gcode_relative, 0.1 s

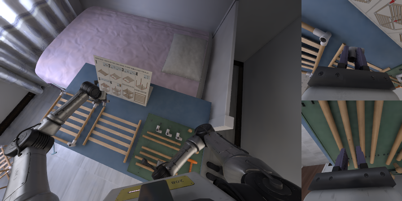R 48 -32 63, 0 0 -100, 87 -50 0, 25. L 544 287 93, 0 0 -100, -12 -99 0, 20. Base. Camera 215 -10 784, 36 -6 -93, -17 -98 0

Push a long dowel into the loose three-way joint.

T1 G91 G1 X-0.9 Y0.2 Z-14.0
T2 G91 G1 X0.0 Y0.0 Z0.0 A0.0 B0.0 C0.0 S0.6
